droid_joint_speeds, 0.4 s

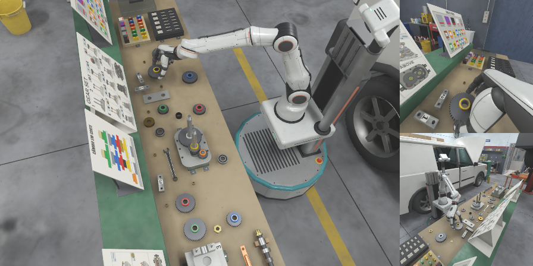R joints 21 18 90 -50 44 87, 720 -323 885, 47 3 -88, 6 -100 0, 55, tips 21 14 177, 21 118 178, 9 62 91, -14 58 81, -31 58 73. Torso joints 286. Base. Camera 825 801 2060, -15 -50 -85, -96 28 1

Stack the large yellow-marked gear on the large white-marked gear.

[-0.23, -0.36, 0.18, 0.12, 0.12, -0.27, 0.70, 0.000, 0.000, 0.000, 0.000, 0.000, 0.000, 0.000, 0.003, -0.003, -0.002, 0.008, -0.005, 0.000, 0.000, 0.000, 0.000, 0.000, 0.000, 0.000]
